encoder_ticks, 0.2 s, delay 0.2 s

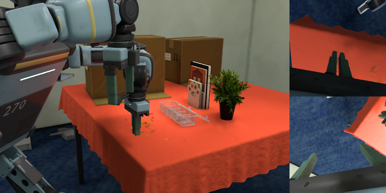R joints 146 25 -90 93 -68 98 -110, 497 -88 273, 0 0 -100, 0 100 0, 110. L joints 123 40 -95 116 88 -85 120, 454 150 63, -1 -1 -100, -69 72 0, 7. Torso joints 320. Camera 760 -740 469, -28 92 -28, 96 29 0
3709,2329,1022,3109,1270,3164,797,110,3442,2500,962,3365,3049,1085,3413,7,320

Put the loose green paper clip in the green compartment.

3706,2328,1021,3109,1269,3163,797,110,3451,2634,964,3312,3065,1080,3206,7,322
